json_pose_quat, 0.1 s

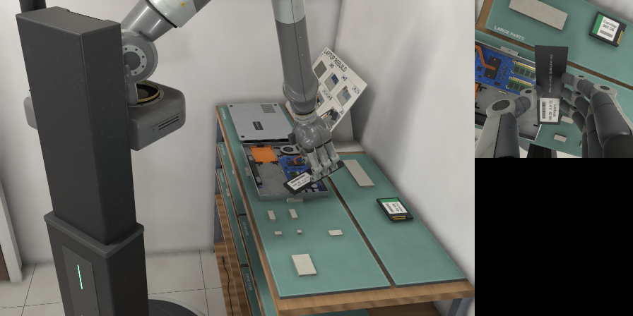R 452 -337 117, 24 -20 -95, -48 -88 6, 32, tips 0 -33 177, 30 22 179, 0 23 179, -30 23 179. Base. Camera -670 -773 837, 72 46 -51, 56 -83 5
{"arm": {"position": [0.452, -0.337, 0.117], "rotation": [0.066, 0.958, -0.239, 0.143], "gripper": 0.032, "thumb": [0.000, -0.033, 0.177], "index": [0.030, 0.022, 0.179], "middle": [0.000, 0.023, 0.179], "ring": [-0.030, 0.023, 0.179]}, "base": [0.000, 0.000, 0.000]}

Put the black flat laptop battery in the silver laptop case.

{"arm": {"position": [0.452, -0.320, 0.116], "rotation": [0.067, 0.974, -0.170, 0.132], "gripper": 0.017, "thumb": [0.000, -0.015, 0.171], "index": [0.030, 0.012, 0.176], "middle": [0.000, 0.013, 0.176], "ring": [-0.030, 0.013, 0.176]}}
